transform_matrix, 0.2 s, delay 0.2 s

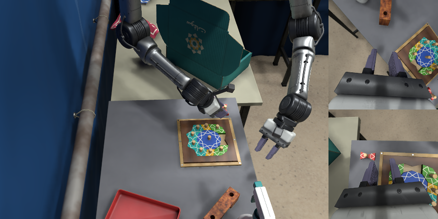R 263 93 85, -14 64 -75, 98 21 0, 32. L 484 201 123, 42 -48 -77, -75 -66 0, 32. Base. Camera 1063 -152 997, -66 2 -75, 3 100 0
right matrix: -0.160 0.977 -0.140 0.263 0.734 0.213 0.644 0.093 0.660 0.000 -0.752 0.085; gripper: 0.032
left matrix: 0.507 -0.750 0.424 0.484 -0.574 -0.661 -0.483 0.201 0.643 0.001 -0.766 0.123; gripper: 0.032
base: 0.000 0.000 0.000

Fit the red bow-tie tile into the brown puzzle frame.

right matrix: -0.010 1.000 -0.012 0.198 0.748 0.015 0.663 0.103 0.664 -0.003 -0.748 0.073
left matrix: 0.508 -0.750 0.425 0.484 -0.574 -0.662 -0.482 0.201 0.642 0.001 -0.766 0.123
